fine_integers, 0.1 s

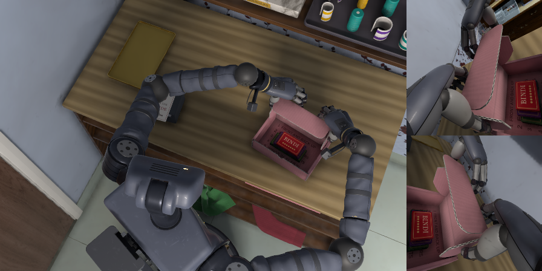R 646 -65 184, 8 19 -98, 36 91 21, 62, tips 14 12 126, 21 87 127, 4 92 125, -13 92 121, -28 93 107. L 618 81 183, 15 -17 -97, -66 71 -23, 81, tips 14 6 124, 21 -90 126, 4 -92 126, -13 -88 121, -27 -91 109. Base. Camera -53 -334 1749, 23 31 -92, 74 -67 -4
64607,-6505,18401,5841,30281,3216,6211,1443,1239,12571,2075,8708,12652,388,9192,12528,-1256,9243,12142,-2762,9336,10747,61821,8114,18344,-11128,28340,-3263,8148,1366,556,12422,2100,-8971,12551,415,-9214,12562,-1253,-8837,12135,-2686,-9086,10857,0,0,0

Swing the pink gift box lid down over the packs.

63888,-6289,18286,6343,30023,3671,5269,1536,2042,12579,2078,8441,12665,388,9043,12528,-1263,9279,12145,-2776,9424,10754,61563,8017,18268,-11214,28182,-3489,7822,1469,385,12484,2102,-8807,12553,415,-8955,12512,-1256,-8780,12136,-2742,-9010,10897,1,1,1
